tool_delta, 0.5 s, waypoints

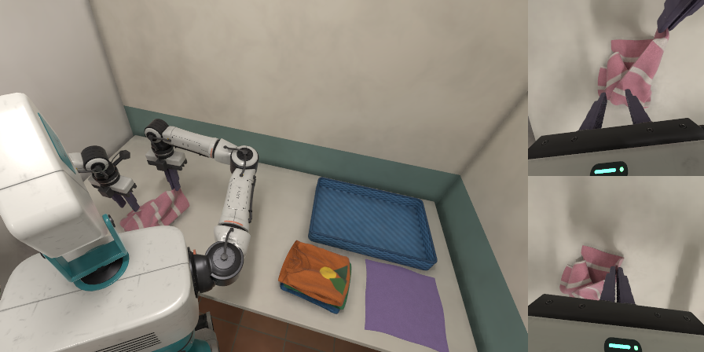R -294 756 710, 6 100 0, 97 -6 -25, 4. L -440 766 615, 2 99 16, 96 2 -27, 44. Base. Camera 887, 5 69 72, 100 -7 0

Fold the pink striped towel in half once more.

R497567519515500500496 L517485509498501499500 B499500500
